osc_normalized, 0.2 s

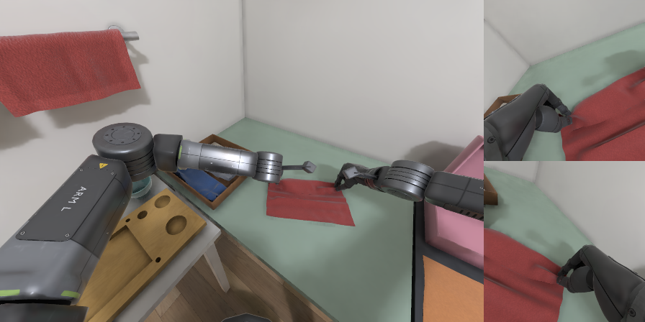R 594 -229 808, 11 15 -98, 99 5 11, 0, tips 16 39 125, 19 51 126, 7 45 63, -10 43 56, -22 42 51. L 590 -15 811, 12 -14 -98, -99 -5 -12, 0, tips 15 -37 126, 19 -51 126, 7 -45 63, -10 -43 56, -22 -41 51. Base. Head 12 32. Camera 171 17 1263, 73 17 -66, 20 -98 -4

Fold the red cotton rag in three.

[0.012, -0.003, 0.034, 0.000, 0.000, 0.000, 1.00, 0.000, 0.000, 0.000, 0.000, 0.000, 0.000, 0.000, 0.000, 0.000, 0.000, 0.000, 0.000, 0.000, 0.000, 0.000, 0.032, 0.001, 0.044, 0.000, 0.000, 0.000, 1.00, 0.000, 0.000, 0.000, 0.000, 0.000, 0.000, 0.000, 0.000, 0.000, 0.000, 0.000, 0.000, 0.000, 0.000, 0.000, 0.000, 0.000, 0.000, 0.000, 0.000]
